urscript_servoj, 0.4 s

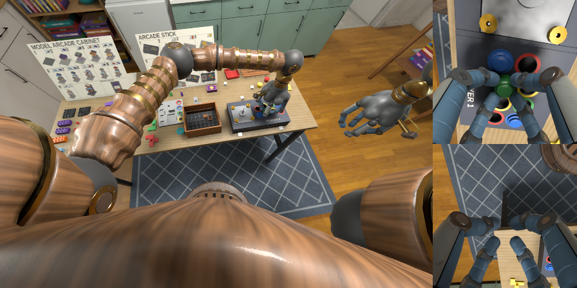R joints 96 89 -89 127 90 -92 -26, 447 -524 999, 0 0 -100, 55 84 0, 30, tips 0 -25 178, 25 0 179, 0 25 179, -24 0 178. L joints -2 79 -93 80 80 -85 -28, 609 -228 871, 0 0 -100, 35 94 0, 30, tips 0 25 178, 25 1 178, 0 -25 179, -24 0 178. Torso joints 298. Base. Camera 84 -8 1522, 41 5 -91, 11 -99 -1
servoj([1.6736, 1.5579, -1.5469, 2.2153, 1.5670, -1.6012, -0.4503]) # right
rq_move(215) # right
set_thumb([0.000, -0.025, 0.178]) # right
set_index([0.025, 0.000, 0.179]) # right
set_middle([0.000, 0.025, 0.179]) # right
set_ring([-0.024, 0.000, 0.178]) # right
servoj([-0.0344, 1.3853, -1.6182, 1.3913, 1.4016, -1.4835, -0.4935]) # left
rq_move(216) # left
set_thumb([0.000, 0.025, 0.178]) # left
set_index([0.025, 0.001, 0.178]) # left
set_middle([0.000, -0.025, 0.179]) # left
set_ring([-0.024, 0.000, 0.178]) # left
set_torso([0.298])
set_base([0.000, 0.000, 0.0000])

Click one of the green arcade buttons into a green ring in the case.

set_index([0.025, 0.000, 0.178]) # right
rq_move(206) # left
set_thumb([0.000, 0.028, 0.178]) # left
set_index([0.028, 0.001, 0.178]) # left
set_middle([0.000, -0.028, 0.178]) # left
set_ring([-0.027, 0.000, 0.178]) # left
set_base([0.000, 0.000, -0.0002])
